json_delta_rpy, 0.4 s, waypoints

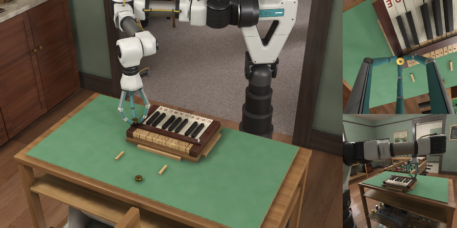R 358 -557 88, 0 0 -100, 99 14 0, 19, tips 0 -14 199, 15 8 199, -14 8 199. Base. Camera 1845 -456 1072, -84 2 -54, 4 100 -3

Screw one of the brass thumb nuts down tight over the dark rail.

{"arm": {"position": {"x": -0.6, "y": 1.7, "z": 0.5}, "rotation": {"roll": 0.0, "pitch": 0.1, "yaw": -62.0}, "grip": 0.02, "thumb": {"thumb_x": 1.0, "thumb_y": 9.5, "thumb_z": -3.0}, "index": {"index_x": -13.4, "index_y": -8.5, "index_z": -5.5}, "middle": {"middle_x": 11.6, "middle_y": -7.2, "middle_z": -4.8}}, "base": {"forward": 0.0, "left": 0.1, "turn_left": 0.0}}
